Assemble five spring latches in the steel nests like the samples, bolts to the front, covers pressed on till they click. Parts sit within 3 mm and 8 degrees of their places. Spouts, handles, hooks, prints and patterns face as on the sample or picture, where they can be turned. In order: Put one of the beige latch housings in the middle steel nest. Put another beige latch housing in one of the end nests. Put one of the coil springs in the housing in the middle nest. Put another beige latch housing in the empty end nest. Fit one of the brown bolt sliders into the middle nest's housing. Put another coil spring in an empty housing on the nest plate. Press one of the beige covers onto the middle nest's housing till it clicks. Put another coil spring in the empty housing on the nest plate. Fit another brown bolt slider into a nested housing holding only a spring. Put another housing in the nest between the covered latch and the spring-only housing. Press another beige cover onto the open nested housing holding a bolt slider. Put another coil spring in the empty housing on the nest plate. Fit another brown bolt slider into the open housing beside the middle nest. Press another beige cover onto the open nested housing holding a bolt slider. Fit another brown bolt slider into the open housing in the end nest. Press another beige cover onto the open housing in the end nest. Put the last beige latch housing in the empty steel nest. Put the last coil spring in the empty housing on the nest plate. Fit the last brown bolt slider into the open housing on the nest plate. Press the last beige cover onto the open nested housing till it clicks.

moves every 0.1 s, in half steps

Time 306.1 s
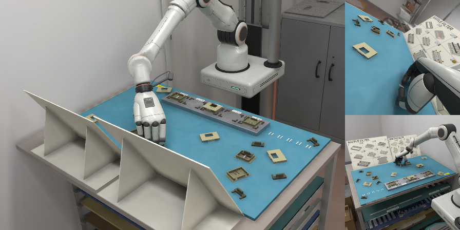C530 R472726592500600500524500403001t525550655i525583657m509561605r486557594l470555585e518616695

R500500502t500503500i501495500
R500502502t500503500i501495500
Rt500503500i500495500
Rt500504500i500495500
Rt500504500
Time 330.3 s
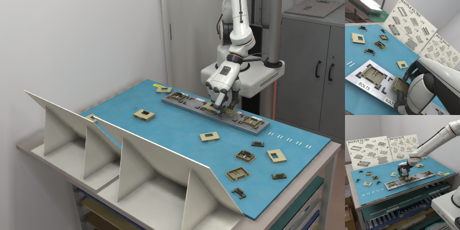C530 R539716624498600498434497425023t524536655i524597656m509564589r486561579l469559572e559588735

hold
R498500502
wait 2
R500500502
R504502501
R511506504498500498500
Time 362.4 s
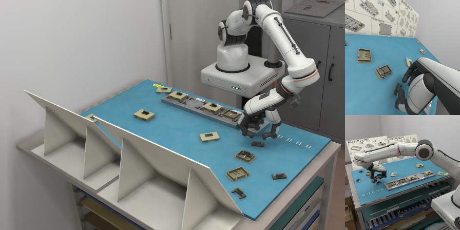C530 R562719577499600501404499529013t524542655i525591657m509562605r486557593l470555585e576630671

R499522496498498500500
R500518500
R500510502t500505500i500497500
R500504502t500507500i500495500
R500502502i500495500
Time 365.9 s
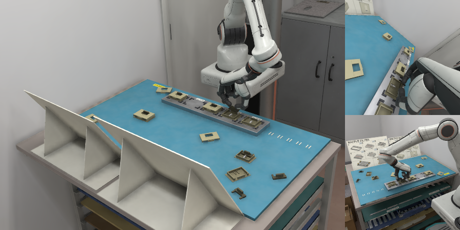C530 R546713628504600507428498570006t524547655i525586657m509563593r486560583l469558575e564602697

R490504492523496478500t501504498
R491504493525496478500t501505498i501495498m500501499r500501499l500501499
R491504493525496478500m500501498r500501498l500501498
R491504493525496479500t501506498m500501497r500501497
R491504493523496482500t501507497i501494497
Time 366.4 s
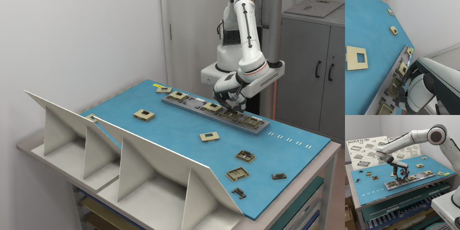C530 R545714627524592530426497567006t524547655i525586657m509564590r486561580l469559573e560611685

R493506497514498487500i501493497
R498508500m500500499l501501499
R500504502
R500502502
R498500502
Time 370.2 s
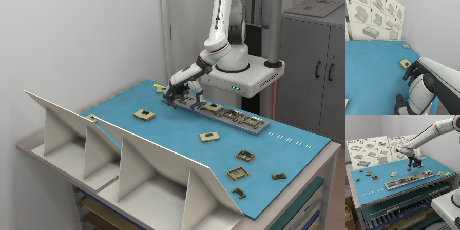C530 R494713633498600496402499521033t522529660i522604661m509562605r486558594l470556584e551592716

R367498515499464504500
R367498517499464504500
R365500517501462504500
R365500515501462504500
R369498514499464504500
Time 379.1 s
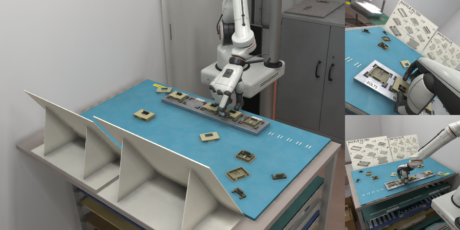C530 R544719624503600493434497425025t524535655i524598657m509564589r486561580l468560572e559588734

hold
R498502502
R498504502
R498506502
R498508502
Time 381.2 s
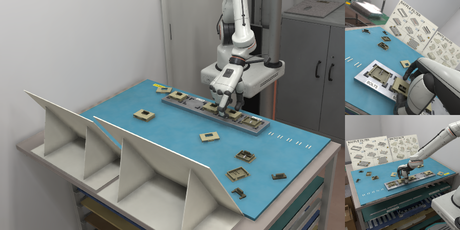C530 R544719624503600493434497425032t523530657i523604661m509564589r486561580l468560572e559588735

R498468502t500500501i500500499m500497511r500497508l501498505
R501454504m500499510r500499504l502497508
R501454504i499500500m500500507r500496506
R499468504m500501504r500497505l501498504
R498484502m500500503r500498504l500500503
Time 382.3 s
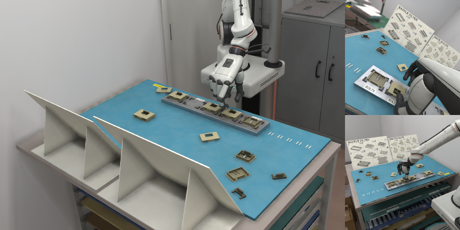C530 R544708625503600493434497425031t523530658i523603660m509562605r486557593l470556584e560587742

B502525500
B503535500
B504544500
B505551499
B505556499
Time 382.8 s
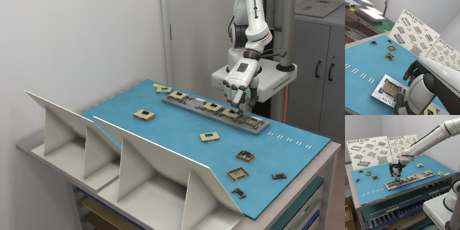C530 R556708612503600493434497425031t523530658i523603660m509562605r486557593l470556584e574587728

B505561500
B506565500
B506567499
B506567499
B506565500
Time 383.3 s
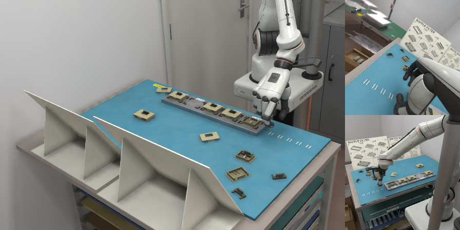C530 R580709587503600493433497425031t523530658i523603660m509562605r486557593l470556584e598587702

B506563500
B505558499
R498498502 B504553499
B504544500
B503536500
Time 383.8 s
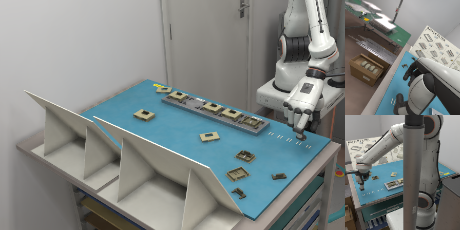C530 R602709564503600494433497426031t523530658i523603660m509562605r486557593l470556584e619587680

B502527500
B501518500
B501508500
hold
hold
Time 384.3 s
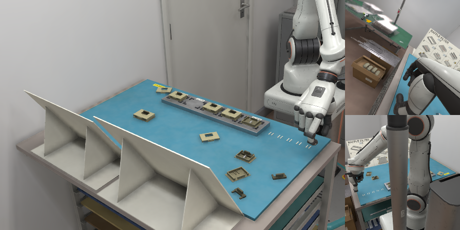C530 R609709556503600494433497426031t523530658i523603660m509562605r486557593l470556584e625587674

hold
hold
R493498497500498500500t501502497i501498497
R485498493500492500500t501508497i501493497
R466500481500484500500t501508499i501493499
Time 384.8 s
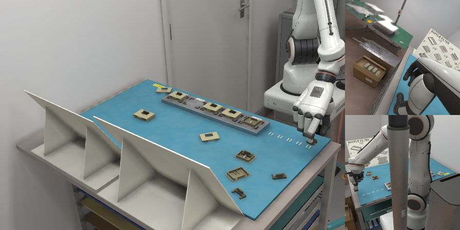C530 R608709555503600494435497424026t523533656i523600657m509562605r486557593l470556584e625587673

R451500472500476500500t500502500i500498500m500500499r500500499l501500499
R446498469500474502500t500496499i501497499m499500500r499500500l501500500
R451498472500476502500t501501499i501495499
R457496475500478500500t501505499m500500501r500500501l500500501
R460496479498482500500t501506500
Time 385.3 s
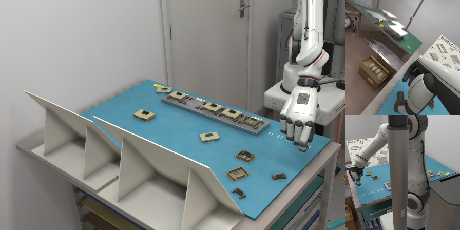C530 R596709547504600496454499411018t524537655i525593657m508561605r486557594l470556585e623588666

R462496480498484502500t500504500
R464498482498484502500
R466498481498484502500t500501499i501496499m500500499r500500499l500500499
R464498482498484500500t500499500i500499500m500501500r500501500l501500500
R464498480500482500500t500501499i500497499l500500499
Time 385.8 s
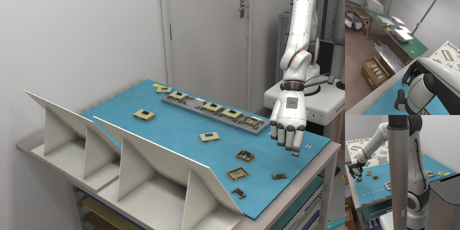C530 R586709542504600497468498405013t524541654i525590656m509562605r486557593l470556584e619589659

R460500479500480502500t500501500i499501500m500500501l501500500
R457498473498476502500
R448498468498472502500
R434498461498466502500
R421498453498460502500r500499500
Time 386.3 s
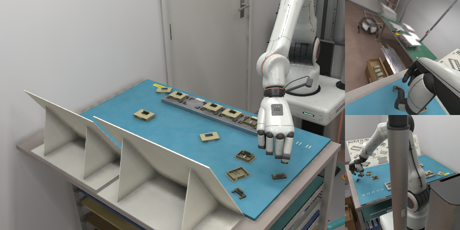C530 R573709533503600498492498400013t524542654i525591656m509562606r486558594l470556584e610594647

R412500446498456502500
R409502445498454502500
R414508450498458502500
R423512456498462502500
R430516459498464502500
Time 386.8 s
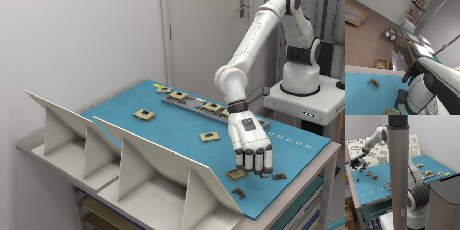C530 R550711519502600499533499405013t524542654i525591656m509562606r486557594l470556584e590611628

R437518462498468502500
R444522467498474500500
R453520474498480500500
R471512485498488500500
R487504494498494502500
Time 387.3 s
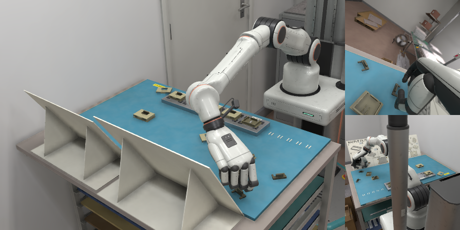C530 R536716510502600499554498416013t524542654i525591656m509562606r486557594l470556584e576634616

R496500501498498502500
hold
hold
hold
R505504505
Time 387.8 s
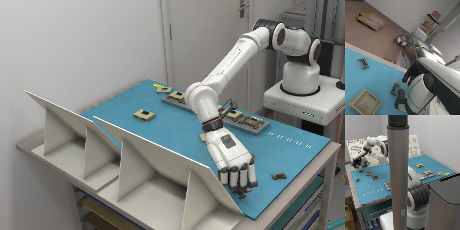C530 R535717510501600499554498416013t524542654i525591656m509562606r486557594l470556584e576635615

R510510508
R512518510500498500500
R510522508
R507520507
R503510504t500503500i500498500
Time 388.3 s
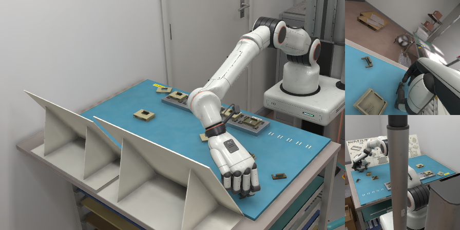C530 R538722512501600499555499417012t524542654i525591656m509562606r486557594l470556584e577633616

R500502502t500505500i500496500
R500502502i501495500
R500502502t500503500i501495500
Ri501495500
Rt500498500i500499500
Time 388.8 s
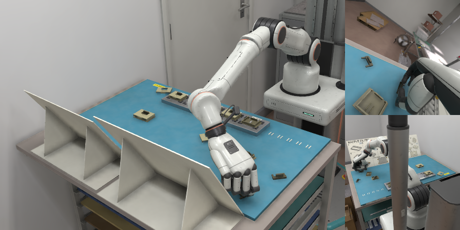C530 R537723512501600499555499417006t524546655i526586657m509562606r486557594l470556584e577633616

Rt500501498i500498498m500500498r500501498l500500499
R501498504t501502498i500498498m500500496r500500496l500500497
R501492504t500504499i500497499m500499495r500500496l500500496
R500480502t500505499i500496499m500500495r500500496l500500496
R501462506498504500500m500500495r500500496l501501496
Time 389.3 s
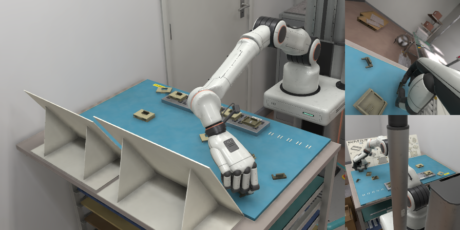C530 R538720512501600499555498416006t524546654i525585656m509561599r486557589l470556580e577633616

R504446513498510500500t501506498i501495498m500500496r499500496l501501497
R507444531500524500500i501494498m500500496r499501496l501501497
R512456547502536500500t501507497i501493497m500500496r500501496l500501497
R514474558500546498500m500500496r500501496l500501497
R515488564500552498500m500501496r500501497l500501497
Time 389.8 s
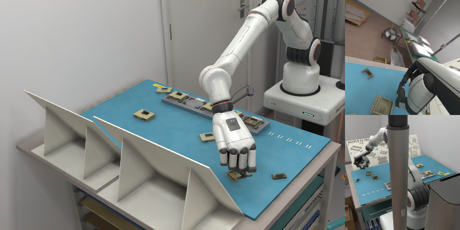C530 R540710521501600498531498405005t524546654i525585657m509561593r486558583l470558575e586613628

R518496572500556500500r499502498l500501498
R521498576502560500500m500502498r499502498l500501498
R521498577502562500500
R518500568502554500500m500501499r500502498
R516500560502548500500
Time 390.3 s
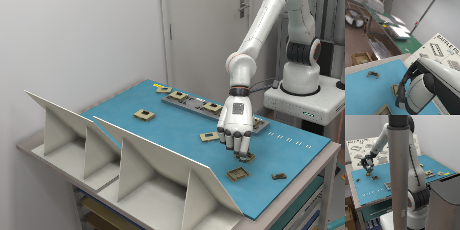C530 R545710542502600497472498404007t524546654i525585657m509564589r486560579l469559572e602596647

R515500550502540500500
R514498544502534500500
R510500537502530502500
R508500533502526502500
R507500531504524499500
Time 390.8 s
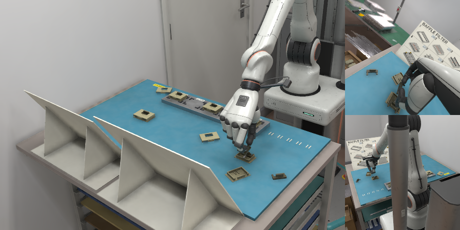C530 R548710553501600496444498417007t524546654i525585657m509564589r486561579l469559572e611591656

R507500531504524499500
R507500531502524500500
R508498533502526500500
R508498535502528502500
R508498535502530502500
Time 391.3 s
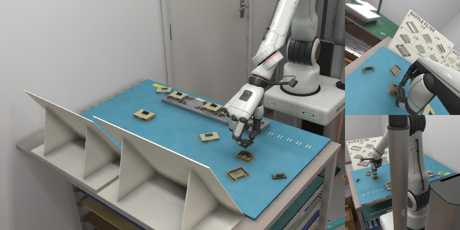C530 R551710561501600496425498434007t524546654i525585657m509564589r486561579l469559572e616589662

R509498543502536500500
R513500553502542500500
R515500564502552500500
R517498574500562500500
R518498580502566500500
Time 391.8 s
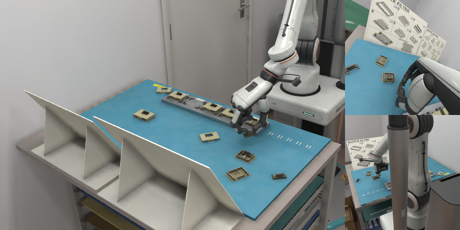C530 R555710578500600494403498476007t524546654i525585657m509564589r486561579l469559572e622587670

R520500582502568500500
R520502582502570500500
R520502584504570499500
R522500581504568497500
R522500583504568497500
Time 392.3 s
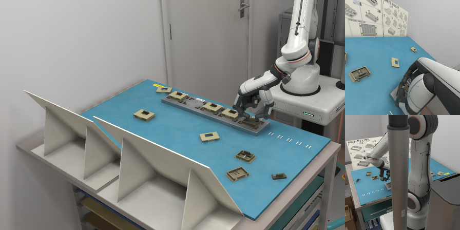C530 R561710600496600494408499539007t524546654i525585657m509564589r486561579l469559572e624587675

R519500576504562497500
R517500566504556497500
R512504545504540497500
R506510525504522497500
R502512512504510499500
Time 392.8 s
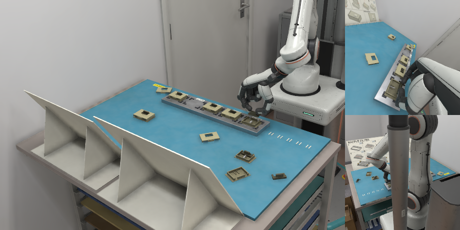C530 R565711613495600496429499570007t524546654i525585657m509564589r486561579l469559572e624587675

R501514504
R500510500
R500504500502500498500
hold
hold
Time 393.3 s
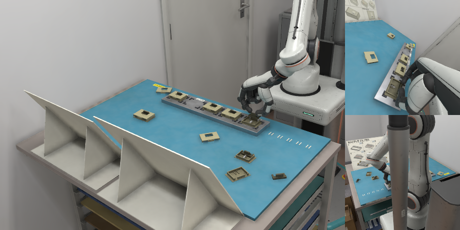C530 R565713613496600497429499571007t524546654i525585657m509564589r486561579l469559572e623587672

R498500500504500497500
R495500497512498490500
R493502493521498480500
R490502490525498478500
R490504492527496477500t501506498
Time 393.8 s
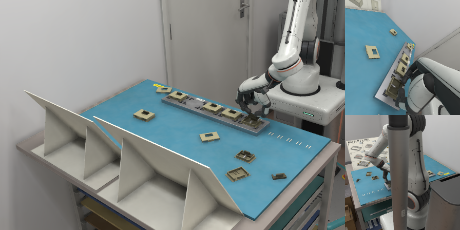C530 R564713612510599513428498569007t524546654i525585657m509564589r486561579l469559572e619588663

R492504491527496479500t501504499i501495498
R492504491527496479500i501496498r499500500l500500501
R492504491525496479500t500503499m500500502r500500502l501500502
R493506495521498482500t500504498
R496506499512498490500t500505498i500496498m500500501
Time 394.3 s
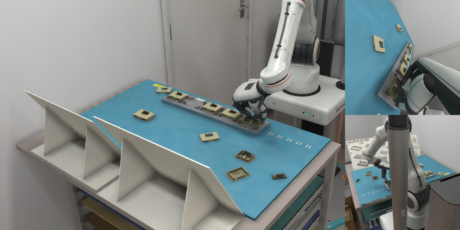C530 R563714611527589536425496567007t524546655i526584656m509564591r486561581l469559574e610594646

R498506500m500500499r500500499l500500499
R500504502
R500502502
R498500500m500500499r499501499
R498500500496500503500
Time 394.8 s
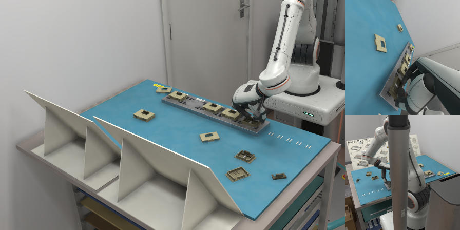C530 R563716611527589536425496566007t524546655i525584656m509564590r486561580l469559572e609595644

R503500506486500511500t501504499i501497499m500500501r499500500l501500501
R508498509477500520500m500499502r500499502l501499502
R508496511472500525500t501504498m500499503
R508500511470500525500i500496498m500500501
R508502511470500525500t500505498i500495498m500501499r500501499l501501499
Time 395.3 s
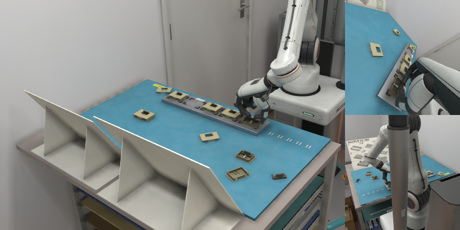C530 R563716612508599514426496567006t524546655i525585657m509563592r486560582l469558574e617590657

R508502511473502523500t500504498i500496498r500501498
R508504509477500520500t501505498i501495498m500500498l500501499
R505504507482500515500l500500499
R503504506491500508500t501506498i501494498m500500499r500500499
Rt501507497
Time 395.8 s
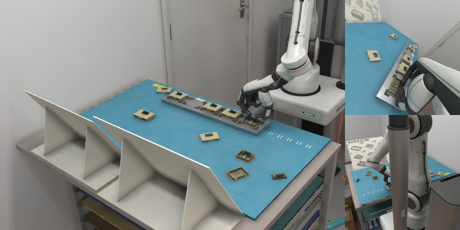C530 R564717612494600498426497567006t525546654i525584656m509564590r486561580l469559573e622587669

Ri501494497
hold
R498502500
hold
R498502502
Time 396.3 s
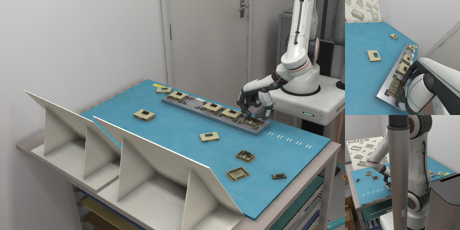C530 R564717612494600498426497567006t525546654i525585656m509564589r486561580l469559572e622587669

R497500505t501504499i501496499
Rt500501500i500499500
Rt500499500i500501500
R500498500t500498500i500502500
R500496500t500497500i500503500
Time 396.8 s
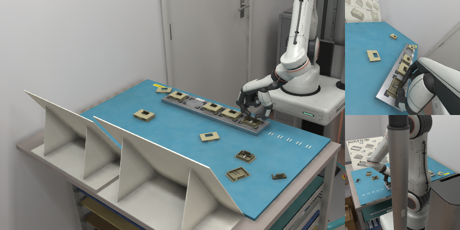C530 R564717613494600498426497567009t525545655i525586656m509564589r486561580l469559572e622587669

Rt500496500i499505500m500499506r500499502l501498504
R498494500i499505500m500498510r500497509
R498486500t500499500m500498510r500499507l501497505
R494480499500504500500t500499500i500502500m500500508r500499503l501499507
R476482492500512500500t499493501i499507500m500500506r500500503
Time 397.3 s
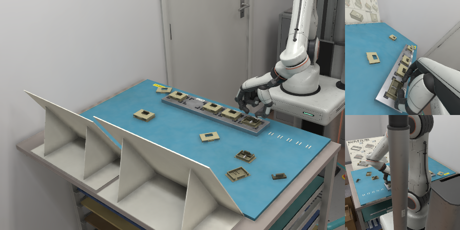C530 R563714612494600498427497568013t525542655i524592656m509561601r486559587l470556579e623587671

R452486480502522498500t498488504i498512504l500500505
R419494465502534498500t497489505i498510505r500500503
R395502455502544498500r500500503
R384506451501550496500t498498502l501500501
R388508452501550496500r500499502
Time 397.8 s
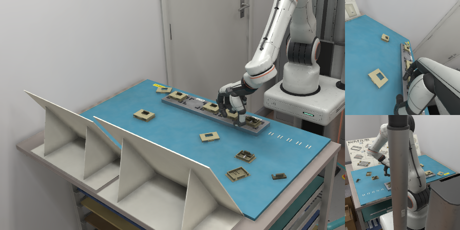C530 R541713603497600501454497589032t521529660i522604661m509561605r486558592l469556584e608593649

R398514459502544498500r500499502
R413522464500536500500t501500500
R443522477498524500500
R472514491498512502500
R491504497
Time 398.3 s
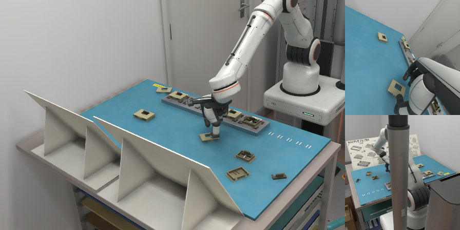C530 R522718595501600503483497598032t522529660i522604661m509561605r486557594l470556585e590607633

R500500500
hold
hold
hold
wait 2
R502496502
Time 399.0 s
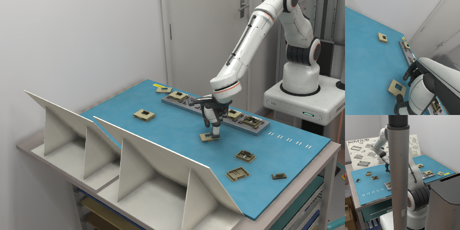C530 R521718595499600503483497598032t522529660i522604661m509561605r486557594l470556585e590607633

hold
hold
R500500500
R496506499
R491512497
R493520497
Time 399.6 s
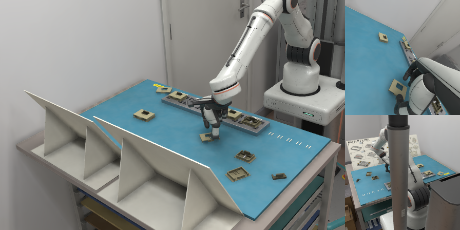C530 R521720594499600503482497598032t522529660i522604661m509561605r486557594l470556585e589608632

R498524498
R500520502
R500512502t501502495i501498495
R500508502t502508494i502492495
R500510502t501506498i500500501
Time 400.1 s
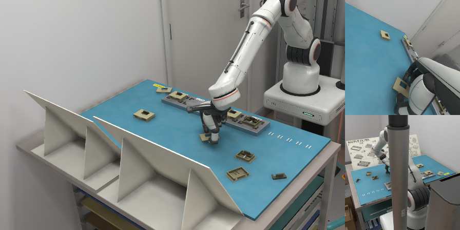C530 R520724594499600503482497598030t523531657i523602658m509561605r486557594l470556585e588610630

R500510502t500501501i500500501m500500499r500500498l500500499
R500506502t500501498i500497497m500500496r500500496l500500496
Rm500500495r500500496l501500496
Rt501503498m500500495r500500496l501501496
Rt501505500i501495500m500500495r500500496l501501496
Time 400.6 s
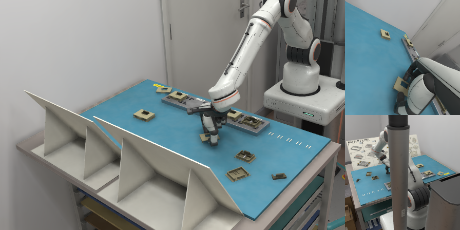C530 R520726594499600503483497598025t523534654i524599656m509562600r486557589l470556580e588610630

Rm500500496r500500496
Rm500500496r500501497l500501497
R500496502
R502484502i500496499m500501498r499502498l500501498
R507460505498502498500
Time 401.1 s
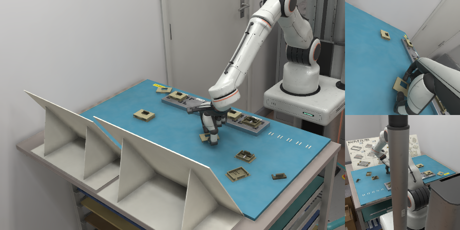C530 R520725594499600503483497598024t523535655i524598657m509562594r486558585l470558576e588610630

R518438509498508498500t500505498i500495498m500501499r499502498
R543436517500524500500i501495498m500501498r500501497l500501498
R571448524502540500500m500501497r500501497
R595470532502552500500
R610488540502560498500m500500498r500502498l500500499
